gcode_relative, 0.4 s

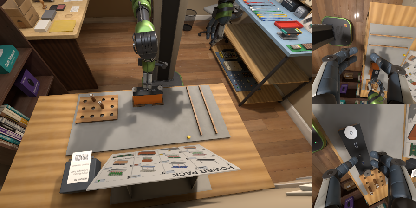R 578 -212 152, 26 -4 -97, 94 -20 26, 29, tips 0 -24 145, 12 23 147, -12 23 146. L 455 103 306, 0 -1 -100, 100 0 0, 30, tips 0 24 145, 12 -23 146, -12 -23 147. Base. Camera 1040 -245 688, -54 9 -84, 11 99 3

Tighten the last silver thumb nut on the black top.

T1 G91 G1 X0.4 Y-34.4 Z-0.1 A0.0 B2.3 C46.7 S29.3
T2 G91 G1 X0.1 Y-0.3 Z0.0 A0.0 B0.0 C0.0 S29.7
